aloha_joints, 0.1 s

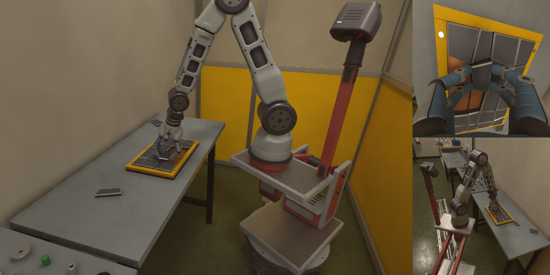R joints 43 21 137 -16 8 19, 605 -296 45, 15 -19 -97, 67 -70 24, 31, tips 18 -23 146, 18 25 146, -18 22 146, -18 -22 145. Torso joints 361. Base. Camera 1051 476 546, -59 -68 -43, -76 65 2
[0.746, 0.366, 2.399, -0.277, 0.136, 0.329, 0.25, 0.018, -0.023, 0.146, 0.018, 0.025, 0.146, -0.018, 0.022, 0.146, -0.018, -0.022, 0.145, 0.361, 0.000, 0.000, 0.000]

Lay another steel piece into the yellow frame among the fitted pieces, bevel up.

[0.749, 0.373, 2.402, -0.295, 0.126, 0.345, 0.13, 0.018, -0.011, 0.142, 0.018, 0.010, 0.141, -0.018, 0.012, 0.143, -0.018, -0.013, 0.142, 0.361, 0.000, 0.000, 0.000]
